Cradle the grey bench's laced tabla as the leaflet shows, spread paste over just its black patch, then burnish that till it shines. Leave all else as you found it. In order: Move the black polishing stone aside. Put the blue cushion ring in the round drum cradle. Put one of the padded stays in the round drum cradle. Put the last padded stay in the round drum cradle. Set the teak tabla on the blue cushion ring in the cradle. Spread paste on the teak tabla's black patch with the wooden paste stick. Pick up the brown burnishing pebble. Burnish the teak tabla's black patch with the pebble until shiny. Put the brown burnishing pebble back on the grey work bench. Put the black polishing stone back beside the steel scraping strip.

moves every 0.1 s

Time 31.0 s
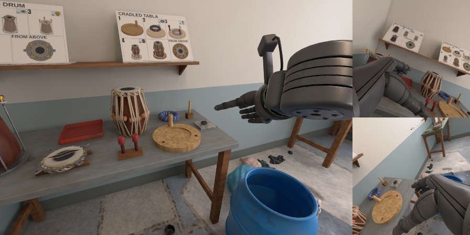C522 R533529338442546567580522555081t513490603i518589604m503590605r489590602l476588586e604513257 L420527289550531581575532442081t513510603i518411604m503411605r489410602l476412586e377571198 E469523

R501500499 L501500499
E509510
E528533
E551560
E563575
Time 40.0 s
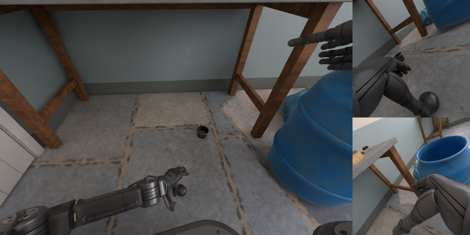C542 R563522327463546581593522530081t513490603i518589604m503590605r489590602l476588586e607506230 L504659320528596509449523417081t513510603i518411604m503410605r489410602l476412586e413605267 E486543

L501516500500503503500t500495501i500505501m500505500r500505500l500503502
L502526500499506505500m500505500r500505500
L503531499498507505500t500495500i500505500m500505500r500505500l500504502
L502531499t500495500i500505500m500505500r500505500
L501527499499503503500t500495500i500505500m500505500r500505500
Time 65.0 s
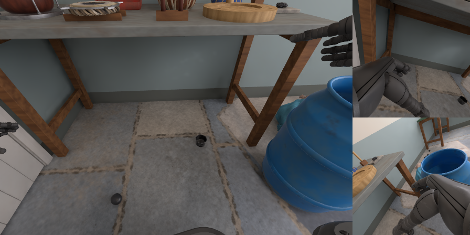C542 R563520326463546581593521530081t513490603i518589604m503590605r489590602l476588586e607506230 L381580318575557534541500409081t512511603i518413605m503411606r489410602l477412586e374572210 E486543

R501474500e500473501 L501473499e500474500
R501475500e500473501 L501474499e500474500
R501474499e500473501 L501473499e500474500
R501473499e499473501 L500473500e500473501
R501473499e499473501 L500473500e500474501
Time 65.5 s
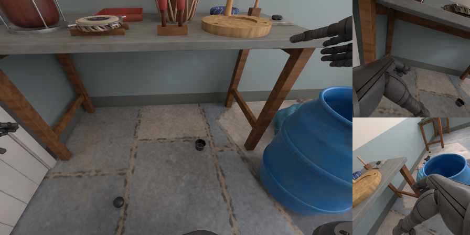C542 R563520327463546581593522530081t513490603i518589604m503590605r489590602l476588586e607507230 L381580318575557534541500409081t512511603i518413605m503411606r489410602l477412586e374573210 E486543

R501474499e500473501 L501474499e500474500
R501473499e500472501 L501473499e500473500
R501472499e500471501 L501471499e500472500
R501473500e500471501 L500472499e500472501
R501472500e499471501 L500471499e500472501
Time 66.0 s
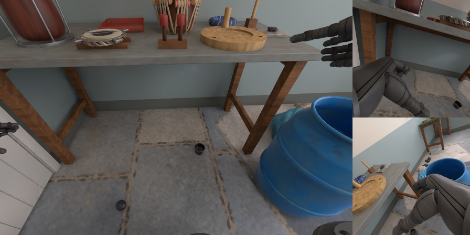C542 R563520327463546581593522530081t513490603i518589604m503590605r489590602l476588586e607507230 L381580318575557534541500409081t512511603i518413605m503411606r489410602l477412586e374573210 E486543

R500473499e499472501 L501473499e500473500
R500473499e500473501 L501473499e500473500
R501475499e500474501 L501474499e500474500
R501476499e500474501 L501474499e500475501
R501474499e500473501 L501473499e500474501
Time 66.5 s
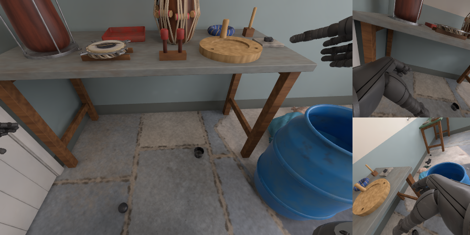C542 R563520326463546581593522530081t513490603i518589604m503590605r489590602l476588586e607506229 L381580318575557534541500409081t512511603i518413605m503411606r489410602l477412586e374572210 E486543

R501472499e500472501 L501472499e500473501
R501473500e500472502 L500473499e500472501
R501473500e500472502 L500473499e500473501
R501473499e499472501 L501473499e500473501
R501473499e499472501 L501472499e500473501
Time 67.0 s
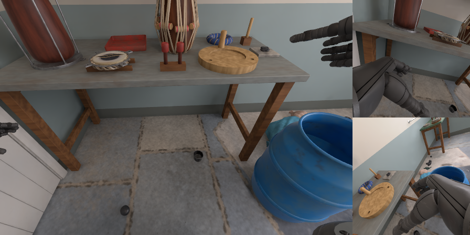C542 R563520326463546581593522530081t513490603i518589604m503590605r489590602l476588586e607507230 L381580318575557534541500409081t512511603i518413605m503411606r489410602l477412586e374573210 E486543

R501473499e500473501 L501473499e500473501
R501474499e500473502 L501473499e500473501
R501474499e500472501 L501473500e500473501
R501473499e499471501 L501472499e500472501
R501472499e499471501 L500472499e500472501
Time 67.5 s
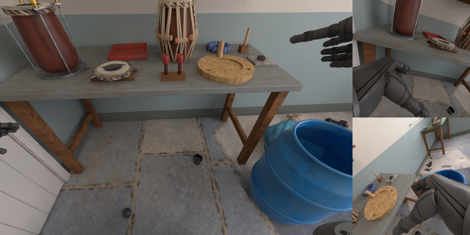C542 R563520326463546581593522530081t513490603i518589604m503590605r489590602l476588586e608507229 L381580318575557534541500409081t512511603i518413605m503411606r489410602l477412586e374573210 E486543

R501472499e499472502 L500472499e500472500
R501473499e500473502 L501473499e500473501
R501474499e500473502 L501473499e500474501
R501475499e500473502 L501474499e500474500
R501477499e500473501 L501475499e500475500
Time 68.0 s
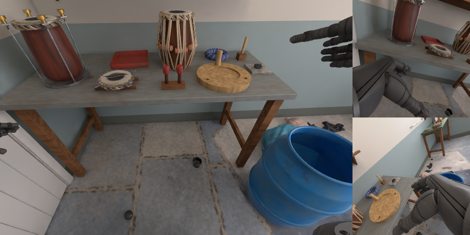C542 R563521326463546581593522530081t513490603i518589604m503590605r489590602l476588586e608507229 L381580318575557534541500409081t512511603i518413605m503411606r489410602l477412586e374573210 E486543

R501479499e500473502 L501478499e501476500
R501483499e500477502 L501482499e501480500
R501487499e500483502 L501487499e500485500
R501492499e499490502 L501491499
hold
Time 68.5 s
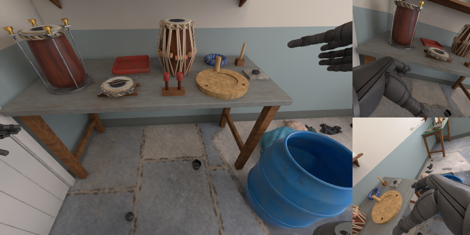C542 R563522326463546581593521530081t513490603i518589604m503590605r489590602l476588586e608506229 L381582318575557534541500409081t512511603i518413605m503411606r489410602l477412586e375573210 E486543

hold
hold
R501499499
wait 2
R501498499 L501497499
R501493499e499492502 L501493499e500494501
R501486499e499484502 L501486499e500486501
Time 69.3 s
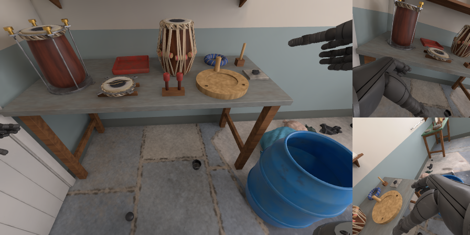C542 R563522326463546581593522530081t513490603i518589604m503590605r489590602l476588586e608506229 L381581318575557534541500409081t512511603i518413605m503411606r489410602l477412586e374573210 E486543

R501478499e499476502 L501477499e500478500
R501471499e499473501 L501471498e499473501
R501468499e499472501 L501468498e499471501
R501470499e499472502 L501470499e499472501
R501471499e499472502 L501470499e499472501
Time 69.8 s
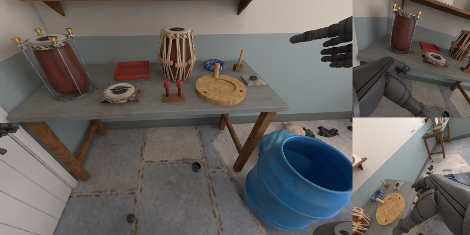C542 R563520326463546581593522530081t513490603i518589604m503590605r489590602l476588586e608504229 L381580318575557534541500409081t512511603i518413605m503411606r489410602l477412586e374571210 E486543

R501473499e499472502 L501472499e500473501
R501473499e499472501 L500472499e500473501
R501475499e500473501 L501474499e500474501
R502474499e500473502 L501474499e500474501
R502473499e500472502 L501472499e500473500
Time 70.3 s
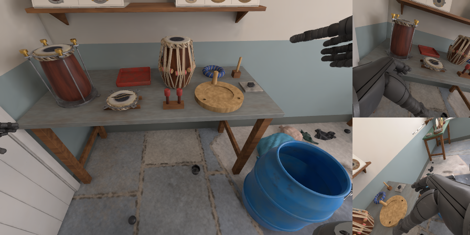C542 R563520326463546581593522530081t513490603i518589604m503590605r489590602l476588586e608506229 L381580318575557534541500409081t512511603i518413605m503411606r489410602l477412586e374572210 E486543

R502472499e500471502 L501471498e500472500
R501474499e499471502 L501473498e500472500
R501478499e500473502 L501478498e500475500
R501485499e500478502 L501485499e501482501
hold
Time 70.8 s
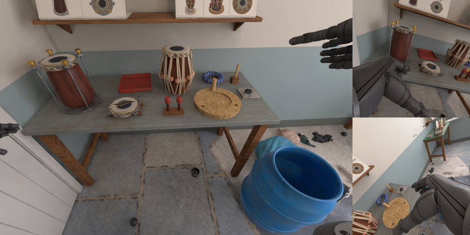C542 R563522326463546581593521530081t513490603i518589604m503590605r489590602l476588586e608506229 L381581318575557534541500409081t512511603i518413605m503411606r489410602l477412586e374573210 E486543

hold
hold
hold
B501499500
B506496498
B515491495
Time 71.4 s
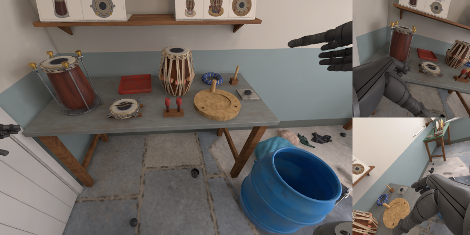C542 R563522326463546581593521530081t513490603i518589604m503590605r489590602l476588586e608506230 L381582318575557534541500409081t512511603i518413605m503411606r489410602l477412586e375573211 E486543

B524486492
B532480490
B539475488
B545471486
B550469484
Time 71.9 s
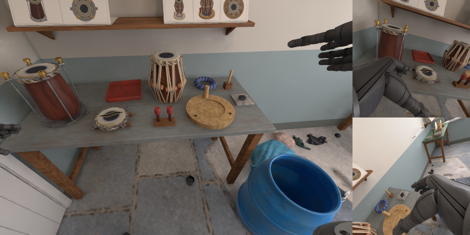C542 R563522327463546581593521530081t513490603i518589604m503590605r489590602l476588586e608506231 L382582318575557534541500409081t512511603i518413605m503411606r489410602l477412586e375573211 E486543

B554466482
B557464481
B559463481
B559463481
B558463482
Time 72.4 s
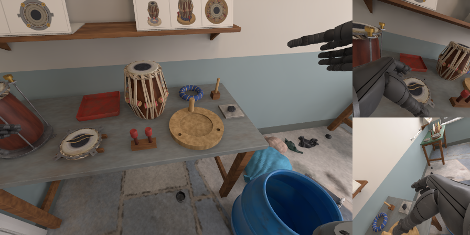C542 R563522327463546581593522530081t513490603i518589604m503590605r489590602l476588586e608506230 L381582318575557534541500409081t512511603i518413605m503411606r489410602l477412586e374573210 E486543

B555465483
B551468484
B546471485
B540475487
B533479489
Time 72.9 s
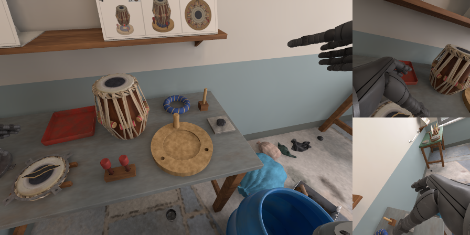C542 R563522326463547581593522530081t513490603i518589604m503590605r489590602l476588586e608506231 L381582318575557534541500409081t512511603i518413605m503411606r489410602l477412586e375573212 E486543

B525484492
B516490495
B507496497
hold
hold
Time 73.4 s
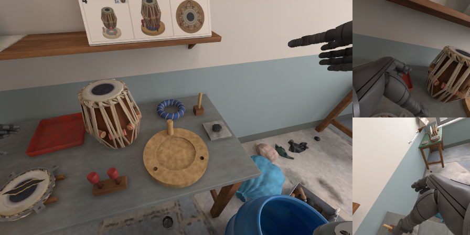C542 R563522326463546581593522530081t513490603i518589604m503590605r489590602l476588586e608506229 L381582318575557534541500409081t512511603i518413605m503411606r489410602l477412586e374573210 E486543

hold
hold
hold
hold
hold
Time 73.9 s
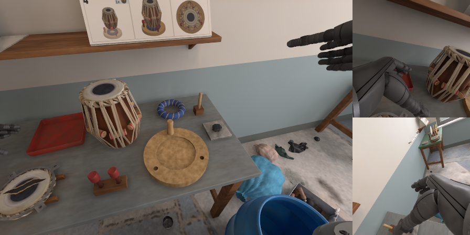C542 R563522327463546581593522530081t513490603i518589604m503590605r489590602l476588586e608506230 L381582318575557534541500409081t512511603i518413605m503411606r489410602l477412586e374573210 E486543

hold
R502499501500499500500
R503497505499496500500
R505495510499492499500
R508493515498488499500e518519516
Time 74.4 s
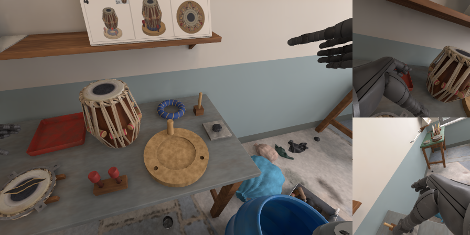C542 R563521328460547579592521534081t513490603i518589604m503590605r489590602l476588586e609507232 L381582318575557534541500409081t512511603i518413605m503411606r489410602l477412586e374573211 E486543

R512493521499485498500e523526522
R516494528499482497500e526533529
R520497535500479495500e526538534
R522502541501476493500e525544541
R524509548502473491500e523550546
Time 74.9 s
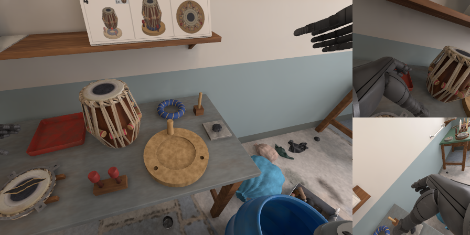C542 R569520341443551564580517558081t513490603i518589604m503590605r489590602l476588586e620521244 L381582318575557534541500409081t512511603i518413605m503411606r489410602l477412586e374573211 E486543

R523520555503471488500e518555553
R519532562505470486500e510558560
R511546568506470483500e502560565
R500558572508469481500
R486570574509468478500e482559570
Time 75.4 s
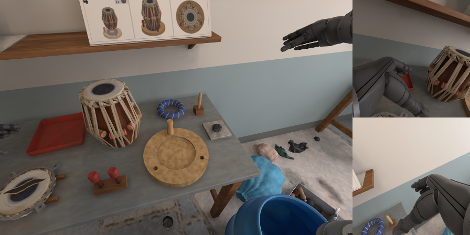C542 R575535367431562538547499588081t513490603i518589604m503590605r489590602l476588586e623546270 L381582318575557534541500409081t512511603i518413605m503411606r489410602l477412586e374573210 E486543

R471579573511467475500e470556570
R455585569512466472500e460551568
R440587562514466471500e452545564
R428586553515465470500e445539559
R420582543516465469500e441533552
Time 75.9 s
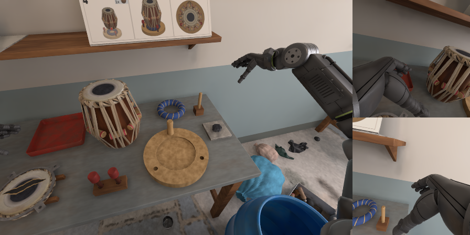C542 R559567392443580519499477597081t513490603i518589604m503590605r489590602l476588586e606568298 L381582318575557534541500409081t512511603i518413605m503411606r489410602l477412586e374573210 E486543

R416575533518466469500e438527547
R415566525518467471500e438521538
R419557517518469473500
R426547510517471475500
R435538505517475478500
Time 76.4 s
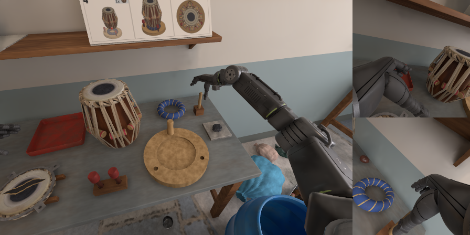C542 R522600406475595521437468571081t513490603i518589604m503590605r489590602l476588586e580577315 L381582318575557534541500409081t512511603i518413605m503411606r489410602l477412586e375573210 E486543

R445529501515478482500
R457521499512483485500
R470514499508488490500
R484507499505493494500
R493503499
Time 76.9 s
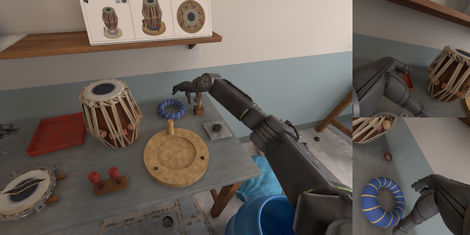C542 R505609407488594532416474548081t513490603i518589604m503590605r489590602l476588586e567579319 L381582318575557534541500409081t512511603i518413605m503411606r489410602l477412586e375573210 E486543

hold
hold
R501499499
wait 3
R502498498
hold
hold
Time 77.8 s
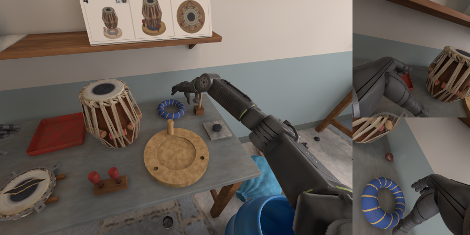C542 R505609406489594532416474547081t513490603i518589604m503590605r489590602l476588586e567579319 L381582318575557534541500409081t512511603i518413605m503411606r489410602l477412586e375573210 E486543

hold
R502505499t500501501i500499501m500498500r500498500l500499501
R502511499t500507501i500493501m500493500r500493500l500495503
R501518499t500511501i500488501m500488500r500488500l500491504
R501523499t500508501i500490500m500488500r500489500l500491504
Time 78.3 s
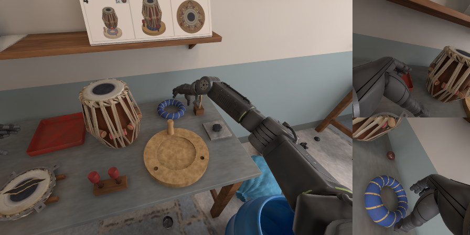C542 R505612406489594532416474547075t513496604i518582607m503583605r490583602l476583588e566580318 L381582318575557534541500409081t512511603i518413605m503411606r489410602l477412586e375573210 E486543

R501522499t500506500i500494499m500495500r500495500l500498501
R501517499t500504500i500500499m500497500r500497500l500498501
R501509499t500504500
Rt500510500i500496500m500496500
Rt500501500i500499500m500499500
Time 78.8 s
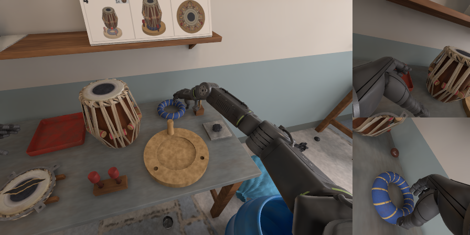C542 R505619406489594532416474547056t513506605i518575605m503575605r490576602l476578591e565583317 L381582318575557534541500409081t512511603i518413605m503411606r489410602l477412586e375573210 E486543

hold
hold
R501508499t500501500i500498500m500498500r500497500l501497501
R501516499t500506500m500498500
R501524499t500502500i500499500r500498500
R501527499t500505500i500497500m500498500r500499500
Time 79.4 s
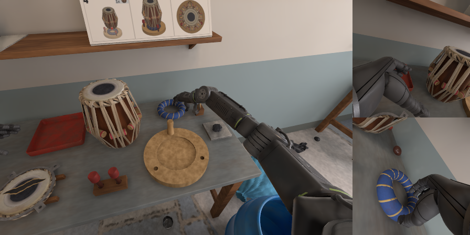C542 R505625406489594532416474547054t513507605i518573605m503574605r490574602l477575592e564585317 L381582318575557534541500409081t512511603i518413605m503411606r489410602l477412586e375573210 E486543

R502526498t500498500i500499500m500499500
R501522498
R501513499i500501500
R501506499t500499500
hold
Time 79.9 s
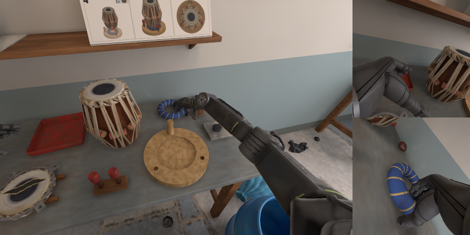C542 R505632406489594532416474547054t513506605i518573605m503573605r490574602l477575592e561588316 L381582318575557534541500409081t512511603i518413605m503411606r489410602l477412586e375573210 E486543

Rt500502500i500498500m500497500r500497500l500497500
Rt500505500i500495500m500495500r500495500l500495500
Rm500495500r500495500l500495500
Rt500504500i500495500m500495500r500495500l499495500
Rt500504500i500495500m500495500r500495500l500495500
Rt500504500i500495500m500495500r500495500l500495500
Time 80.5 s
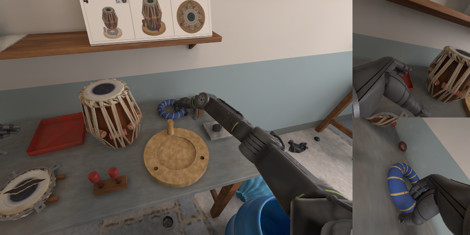C542 R505632406489594532416474547042t513511605i517566605m504566605r490567602l477567592e561588316 L381582318575557534541500409081t512511603i518413605m503411606r489410602l477412586e375573210 E486543

Rt500504500i500495500m500495500r500495500l500495500
Rt500504500i500495500m500498500r500495500l500495500
Rt500504500i500494500m500501500r500495500l500495500
Rt500504500i500494500m500501500r500499500l500495500
Rt500501500i500498500m500499500l500496500
Rt501512497i500494498m500495499r500498499
Rt502523493i500488496m500492498r500496499
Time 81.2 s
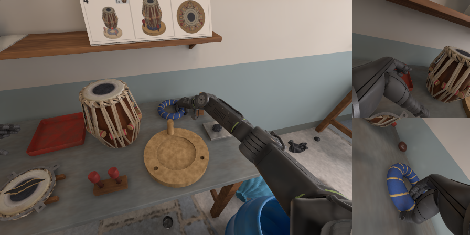C542 R505632406489594532416474547033t513516605i518560606m504562605r490562602l477558592e561588316 L381582318575557534541500409081t512511603i518413605m503411606r489410602l477412586e375573210 E486543

Rt503530490i500484495m500491497
Rt503528491r500495499
Rt502528491i499483495m500492498l500499500
hold
hold
Rl500499500
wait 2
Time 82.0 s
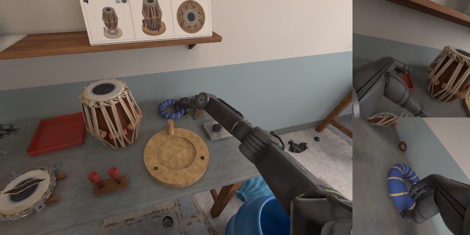C542 R505632406489594532415474547029t513518604i518560605m503561605r489562602l477556592e561588316 L381582318575557534541500409081t512511603i518413605m503411606r489410602l477412586e375573210 E486543

R501491499
R501481498e509491503
R502466492500499500500t502525492i500484496
R504455483500497500500t501520495i500487497m501494499r500498500
R505448472500494501500t502523493i499485496m501494498r500497500
